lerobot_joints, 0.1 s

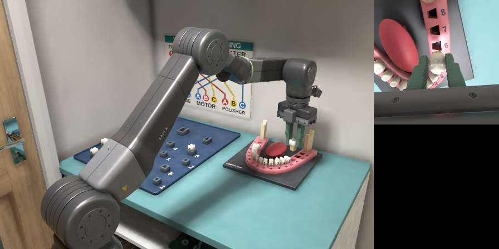R joints 10 59 40 0 81 4, 729 -189 100, -1 0 -100, -26 -97 0, 25. Torso joints 453. Base. Camera -256 -512 595, 73 55 -40, 59 -81 -4
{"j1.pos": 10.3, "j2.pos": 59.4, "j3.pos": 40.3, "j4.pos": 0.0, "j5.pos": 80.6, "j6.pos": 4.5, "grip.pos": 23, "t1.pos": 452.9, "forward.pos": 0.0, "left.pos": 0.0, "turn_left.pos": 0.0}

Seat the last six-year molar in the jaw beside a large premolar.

{"j1.pos": 10.4, "j2.pos": 59.7, "j3.pos": 40.0, "j4.pos": -0.1, "j5.pos": 80.6, "j6.pos": 4.4, "grip.pos": 0, "t1.pos": 452.9, "forward.pos": 0.1, "left.pos": 0.0, "turn_left.pos": 0.0}
